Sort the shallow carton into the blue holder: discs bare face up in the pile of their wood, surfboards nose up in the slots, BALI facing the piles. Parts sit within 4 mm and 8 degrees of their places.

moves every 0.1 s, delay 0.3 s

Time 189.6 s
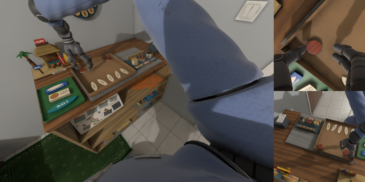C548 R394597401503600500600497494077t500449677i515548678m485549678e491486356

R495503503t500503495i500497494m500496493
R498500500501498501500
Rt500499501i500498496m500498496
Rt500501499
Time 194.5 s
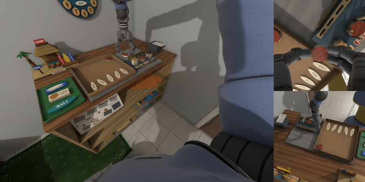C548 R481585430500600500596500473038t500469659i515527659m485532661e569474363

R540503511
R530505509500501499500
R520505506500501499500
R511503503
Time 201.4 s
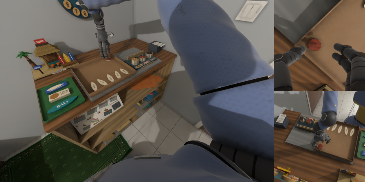C548 R433591441500600497494497400078t500449677i515550678m485550678e513487366

R500513500
R500515499
R500516497
R499514495
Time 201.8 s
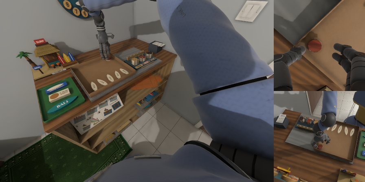C548 R433595441500600496494496400078t500449677i515550678m485550678e513489367

R498507490
R498501485
R498497483
R498497484
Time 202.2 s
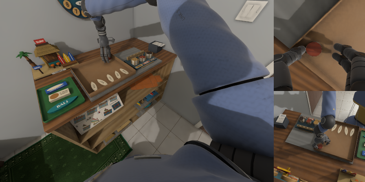C548 R433601440500600496494496400078t500449677i515550678m485550678e515492369

R498494491
R499491499
R499492501
hold
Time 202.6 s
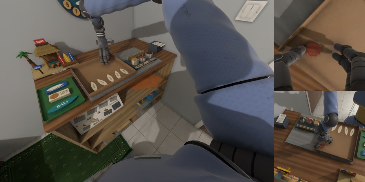C548 R432599434500600497494497400078t500449677i515550678m485550678e519490369

hold
hold
hold
R499495500500502500500t500504499i500496499m500496499
R498491501501504500500t500510491i500488487m500488487
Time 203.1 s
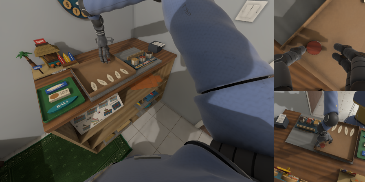C548 R432598434500600497494497400078t500449677i515550678m485550678e518489368

R497493503502508500500t500512486i500488486m500488486
R496498505502512500500t500511485i500494491m500492488
R496501505502511500500t500506497i500500501m500501501
R496502504502507499500t500497503i500498495m500498496
R498500501501504500500t500498500i500497494
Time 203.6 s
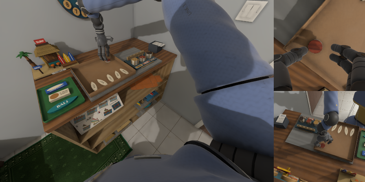C548 R431596436500600498485498401054t500460666i515537666m485537666e517490368

Rt500500496
R501498499500500500500t500502497i500500501m500501500
Rt500503500i500498500m500498500
Rt500501497i500500499m500500499
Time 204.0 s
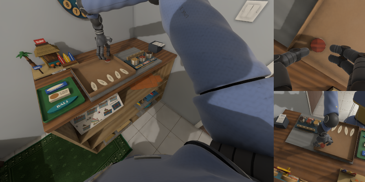C548 R430597438500600500476500403050t500462664i515535661m485534661e517491369

R499500499t500501500i500498498m500498498
R499503500t500499498i500501499m500501499
R498507502t500500499i500501500m500501500
R498511502
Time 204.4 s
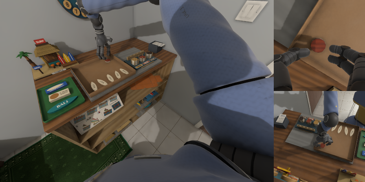C548 R430597438500600500476500403047t500464660i515534660m485534661e516491369

R498514501t500500499
R499513500
R500510500
R500504499
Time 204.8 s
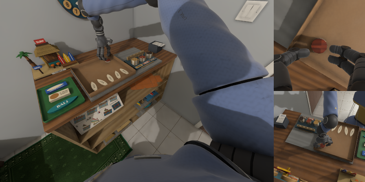C548 R430601439500600500476500403047t500464659i515534660m485534660e515494370

hold
hold
hold
Rt500504500i500496500m500496500
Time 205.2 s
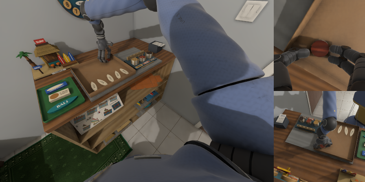C548 R430605439500600500476500403048t500464659i515534660m485534660e515496371

Ri500495500m500495500
Rt500504500i500495500m500495500
Ri500499500m500499500
Rt500503499i500499499m500499499
Rt500505498i500497499m500498499
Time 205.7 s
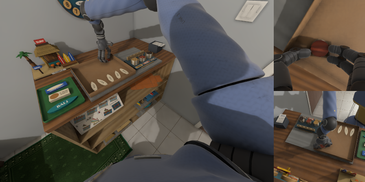C548 R430605439500600500476500403040t500467659i515531660m485530660e516496371

R499498499t500506498i500495498m500497499
R499492499
R500484498t500506498i500493498m500498499e494492495
R502470498
R506460498501499500500
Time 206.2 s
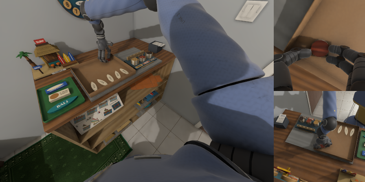C548 R430604439500600500476500403038t500469659i515532661m485528659e515496370

R519461498500496500500i500492497m500499500
R533470498500493500500
R544483498500492500500
R549493497499491499500
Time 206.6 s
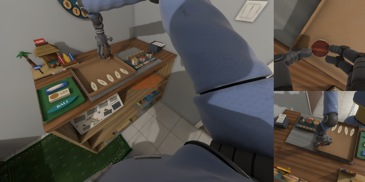C548 R432591439500600501477500403037t500469659i515533661m485526658e519486367

R551499498499490499500
R551499498500490499500e543490498
R552498497500490500500
R551498496500490500500
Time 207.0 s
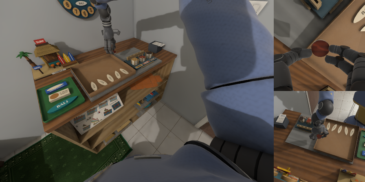C548 R451585438500600500490500401037t500470659i515533661m485526658e538480367

R552499498500490499500
R552499498499490499500
R549498497499491499500e536495493
R549499497500491499500e535495492
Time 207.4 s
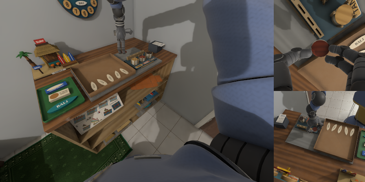C548 R474585437499600501505501400037t500470659i515533661m485526658e559475365

R545502498500493500500e533498493
R537505498500496500500
R527506498500498499500
R518504499
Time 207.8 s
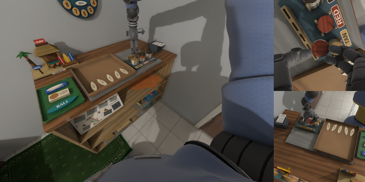C548 R495585437500600500519500402037t500470659i515533661m485526658e576472360

R508501499
hold
hold
hold
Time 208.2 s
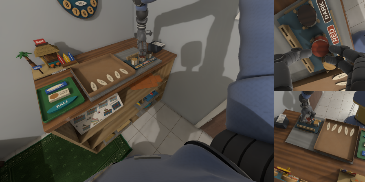C548 R506588436500600500522500402037t500470659i515533661m485526658e582473359

R499500499
R499503498500499500500
R499507498
R500509499e504514508
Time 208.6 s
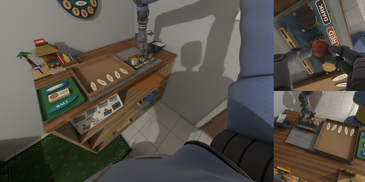C548 R506588436500600500522500402037t500470659i515533661m485526658e582473359

R500509499e506518510
R500509499e505517509
Re502511506
Ri500491496
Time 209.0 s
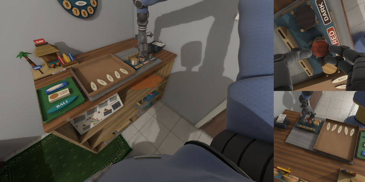C548 R507592436500600500523500403037t500470659i515533661m485526658e584477362

hold
hold
Rt500503499i500495498
Rt500500499i500500501
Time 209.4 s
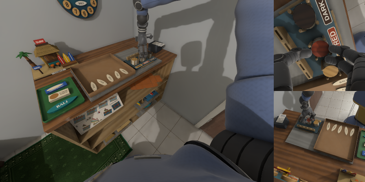C548 R506594436500600500523500403037t500469659i515533661m485526658e585479362

Rt500498500i500502500m500502500
Rt500497500i500503501m500503500
Rt500496500i500505503m500505500
Rt500496500i500502501
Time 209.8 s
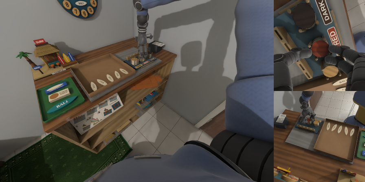C548 R506594436500600500523500403038t500469659i515533661m485526658e585479362

Ri500500499m500504500
Rm500504501
hold
Ri500499499m500503502
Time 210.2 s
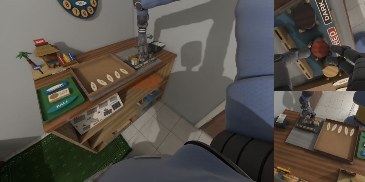C548 R506594436500600500523500403046t500465659i515536662m485530658e585479362

hold
hold
R499493499
R499488498
R499485498
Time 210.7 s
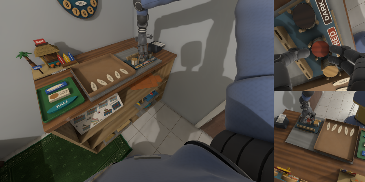C548 R506594436500600500523500403047t500464659i515535660m485534660e585479362

R499486499
hold
R500496499
hold
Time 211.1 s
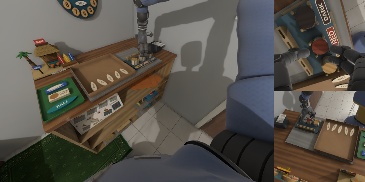C548 R506589436500600500523500403047t500464659i515535660m485534660e585477361

hold
R494495497500502500500t500504500i500496500m500496500
R487492494500505500500i500495500
R475492489500511500500i500495500m500495500
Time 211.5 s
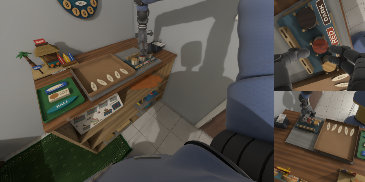C548 R507588436500600500523500403048t500464659i515535660m485534660e585477361

R464494485500516500500t500506500i500495500m500495500e479501506
R455496482500519500500t500502499i500499499m500499499e473502508
R453498481500520500500t500503499i500498499m500498499e472506509
R452499481500520500500t500499500i500499500m500499500e471508510
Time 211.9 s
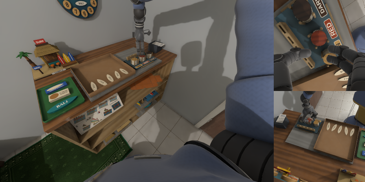C548 R497586432500600500507500400037t500469659i515529660m485529660e579476362

R452499481500520501500t500501500i500498500m500498500e467500505
R452498481500520501500t500503499i500496499m500496499e463494501
R451499480500521500500t500501500i500499500m500499500e463500503
R451498481500521501500t500502500i500498500m500499500e466507506
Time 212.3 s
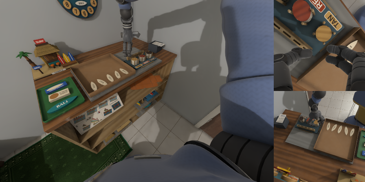C548 R476586425500600500477500403034t500471658i515527660m485527660e566476364

R452499482500520501500t500499501i500500501e463502502
R453499482500519501500t500500501m500500501e460497498
R452499482500520501500e460501499
R451499482500520501500
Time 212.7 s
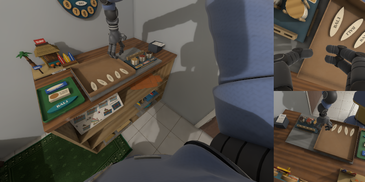C548 R456586417500600500448500414030t500473658i515525660m485525659e550475365

R453501483500518501500e461506499
R457503484500514500500e460501494
R462506486500510500500e465504496
R472507490e477508500
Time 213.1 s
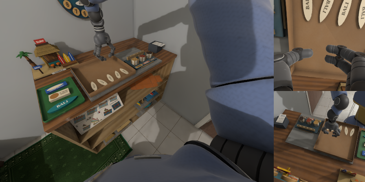C548 R435586411500600500426500433030t500472659i515525660m485526660e533476364

R483506494
R493503497500500501500
R498500498
hold
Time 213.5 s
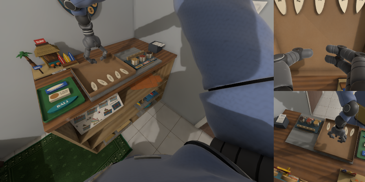C548 R423589407501600500420500440030t500472659i515525660m485526660e522477363

hold
B499500500
R499499499 B493497500
B481491500
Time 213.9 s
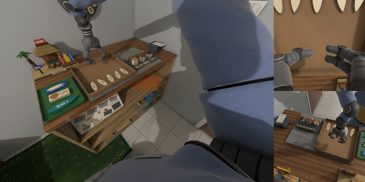C548 R422589406500600500420500440030t500472659i515525660m485526660e522477363

B468485500
B457480500
B450477500
B447475501
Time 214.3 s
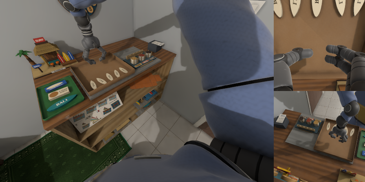C549 R423590405500600500420500440030t500472659i515525660m485526660e524477362

B448475501
B454478500
B461482500
B472487500
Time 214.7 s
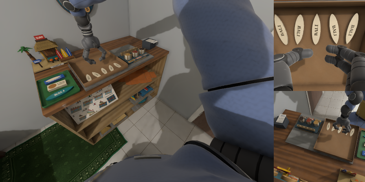C548 R422589406500600500420500440030t500472659i515525660m485526660e521477366

B486494500
hold
hold
hold
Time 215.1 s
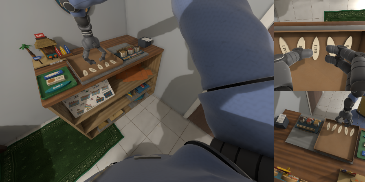C548 R422589407499600500420500440030t500472659i515525660m485526660e521478364

hold
hold
hold
hold
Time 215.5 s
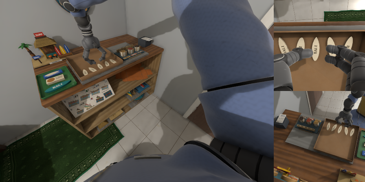C548 R422590406500600500420500440030t500472659i515525660m485526660e522477363

R501502503
R503505507500501500500
R503510508
R502514507500501500500
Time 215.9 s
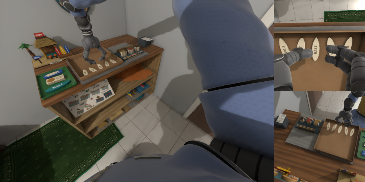C548 R423590407500600500420500440030t500472659i515525660m485526660e522478363

R501516504
R500518500
R499518498
R499517499
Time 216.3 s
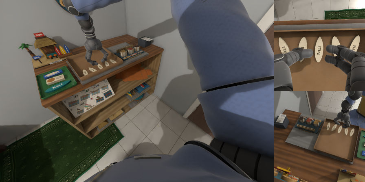C548 R424595410500600500419500441030t500472659i515525660m485526660e522481365

R500515499
R500512499
R500506499
hold
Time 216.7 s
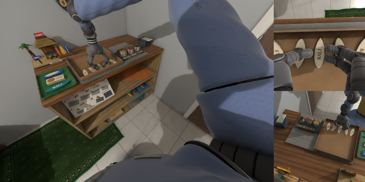C548 R424604410500600499419500441030t500472659i515525660m485526660e522487368

R499499498
hold
Rt500501500i500499500m500499500
Rt500510500i500495500m500495500
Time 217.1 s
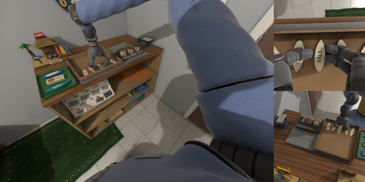C548 R424606410500600500419500441030t500472659i515525660m485526660e522488369

Rt500510500m500495500
Rt500504500i500495500m500495500
Rt500497499i500495500m500499499
Ri500495500m500499499
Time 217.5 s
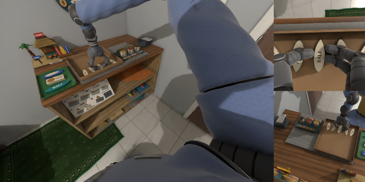C548 R424606410500600500419500441021t500479659i515522660m485523661e522488369

Rt500502498i500499499m500497499
Ri500500499m500497499
Rt500505499i500499499m500496499
Ri500498499
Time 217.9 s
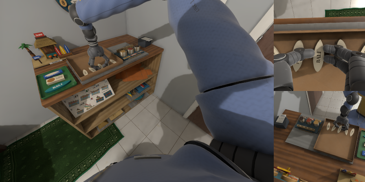C548 R424606410500600500419500441020t500476658i515518660m485522660e523488369

Rt500505498i500497499m500496499
Ri500496498m500495498
Rt500506497
Ri500495498m500494498
R500500499
Rt500508497
hold
Rt500508496i500494497m500493497
hold
R499498499t500509495i500493497m500492497e495499498
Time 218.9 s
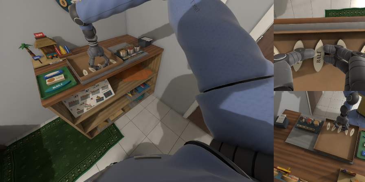C548 R424606410500600500419500441019t500478659i515519660m485521660e523488369

R499492499
R500482499t500510494i500492496m500491496
R502469501501498500500
R505463503502494501500t500511494m500490496
R513468511505484503500
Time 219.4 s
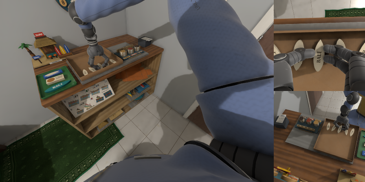C548 R424602410500600500419500441019t500478659i515518660m485521660e523485367

R521480520508474504500t500512493i500491495m500489495e532482496
R525491526510470505500e536486498
R522498527511470504500t500513492i500490495
R519501528512471503500
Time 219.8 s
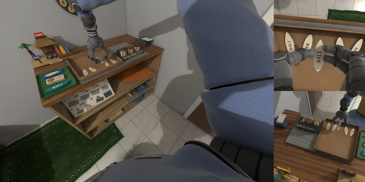C548 R430590416495600506435502424019t500478659i515518660m485521660e532476364

R517502528513470502500
R516500529514471502500
R515499530514471501500e530506505
R513498530515471500500e528511507
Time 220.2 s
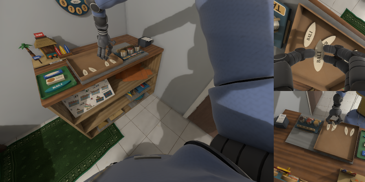C548 R438590428485597518474514404019t500478659i515518660m485521660e545473363

R511498530516472499500e529517510
R508495528517473498500e527517509
R506492527518473497500
R504491526519474496500e520511504
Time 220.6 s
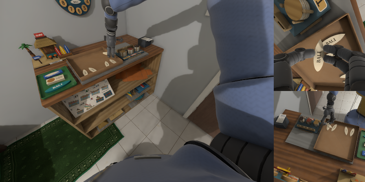C548 R444590442474592530517534408019t500478659i515518660m485521660e558476365

R504489525519474496500e522514506
R503490524519475495500e519513505
R502487522521476494500e520514505
R500486518522476493500e517511503
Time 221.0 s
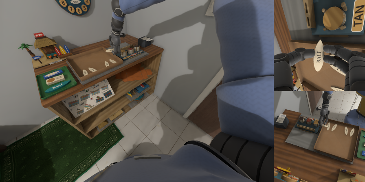C548 R446587454465584541552554434019t500478659i515518660m485521660e567480367

R500486516522477493500e518512503
R499485514522478492500e519517505
R499486512522479491500e521521507
R498485510524479490500e518513503
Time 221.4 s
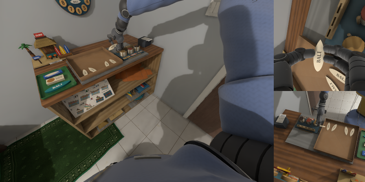C548 R446581464456574551575561476019t500478659i515518660m485521660e574483367

R499486507524480490500e518513502
R498486504525481490500e518514502
R499488503525483489500e514508500
R499489500525484488500e515511501
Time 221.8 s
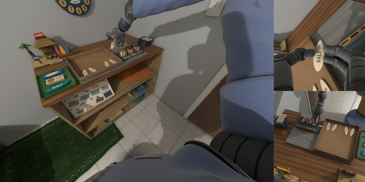C548 R445576469449562559584550521019t500478659i515518660m485521660e582488368

R500490499526484488500e518516503
R504495503525486488500
R507498508522489490500
R510506516514493494500
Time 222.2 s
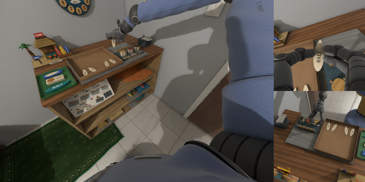C548 R445571470443549566581520556019t500478659i515518660m485521660e588492368

R511512522506497497500
R506514519502499499500t500514491i500491496m500488494
R499512510
R498505503
